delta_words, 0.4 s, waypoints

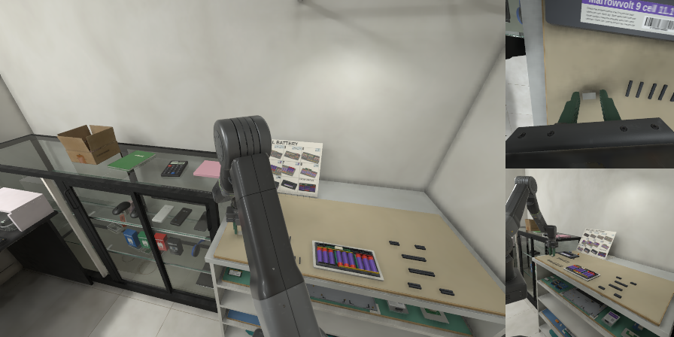R -50 669 616, 0 100 0, 100 0 0, 33. Base. Camera 1552, 0 50 87, 100 0 0

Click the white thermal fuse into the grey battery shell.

R down 1 close 23 B500500500
